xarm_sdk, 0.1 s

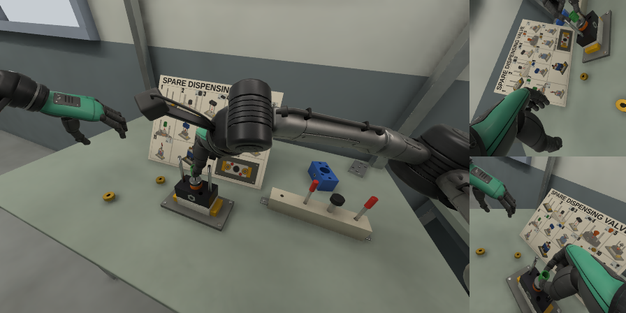R 492 -29 140, 13 30 -95, 99 -10 11, 7, tips 15 31 124, 16 61 125, 7 45 62, -10 43 56, -22 42 51. L 671 208 136, 39 1 -92, -21 97 -8, 70, tips 15 -5 125, 21 -89 126, 4 -89 125, -12 -90 122, -28 -91 109. Base. Head -16 22. Camera 205 -25 377, 77 -25 -59, -26 -96 7
right.set_servo_cartesian([492.0, -28.9, 139.5, 173.6, -17.9, 86.1])
right.set_gripper_position(59)
right.move_thumb(15.3, 31.3, 124.1)
right.move_index(15.7, 61.0, 125.5)
right.move_middle(6.7, 44.9, 62.3)
right.move_ring(-10.1, 43.3, 55.5)
right.move_little(-21.9, 42.1, 50.8)
left.set_servo_cartesian([671.5, 207.9, 136.1, -174.8, 22.4, -165.7])
left.set_gripper_position(616)
left.move_thumb(15.2, -4.6, 124.7)
left.move_index(21.0, -89.1, 125.6)
left.move_middle(4.1, -89.1, 125.3)
left.move_ring(-12.4, -90.0, 121.6)
left.move_little(-27.6, -91.1, 108.6)
base.move(0.0, 0.0, 0.0)
head.move(-15.8, 21.6)

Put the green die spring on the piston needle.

right.set_servo_cartesian([492.4, -29.0, 137.0, 173.6, -17.9, 86.0])
right.set_gripper_position(0)
right.move_thumb(16.8, 48.5, 118.4)
right.move_index(18.5, 44.8, 120.0)
right.move_middle(6.7, 44.9, 62.2)
right.move_ring(-10.2, 43.5, 55.3)
right.move_little(-21.2, 41.2, 51.4)
left.set_servo_cartesian([671.5, 207.9, 136.2, -174.8, 22.4, -165.7])
left.set_gripper_position(617)
left.move_thumb(15.3, -4.4, 124.7)
left.move_index(20.9, -89.3, 125.6)
left.move_middle(4.1, -89.3, 125.3)
left.move_ring(-12.5, -90.1, 121.6)
left.move_little(-27.7, -91.8, 108.6)
base.move(0.0, -0.1, 0.0)
